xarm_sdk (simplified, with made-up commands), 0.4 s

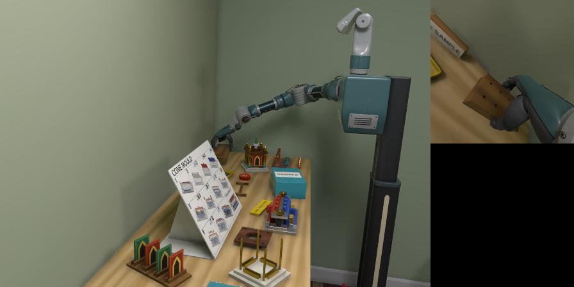R 661 -370 88, 2 -21 -98, 100 9 0, 66, tips 15 6 124, 24 87 125, 6 87 125, -10 43 56, -22 42 51. Base. Camera 266 1650 617, 21 -95 -24, -98 -22 3
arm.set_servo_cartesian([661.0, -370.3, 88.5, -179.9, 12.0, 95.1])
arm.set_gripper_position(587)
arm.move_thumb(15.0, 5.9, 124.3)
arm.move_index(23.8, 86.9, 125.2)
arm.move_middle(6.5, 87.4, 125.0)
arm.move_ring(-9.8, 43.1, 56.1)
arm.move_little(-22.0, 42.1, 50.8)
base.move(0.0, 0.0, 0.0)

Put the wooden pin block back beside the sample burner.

arm.set_servo_cartesian([663.1, -371.0, 59.8, -179.9, 12.0, 95.1])
arm.set_gripper_position(455)
arm.move_thumb(16.9, 34.0, 121.2)
arm.move_index(22.7, 72.1, 124.3)
arm.move_middle(6.4, 76.2, 123.3)
arm.move_ring(-9.9, 42.4, 55.9)
arm.move_little(-21.4, 41.3, 51.5)
base.move(0.2, -0.1, 0.0)
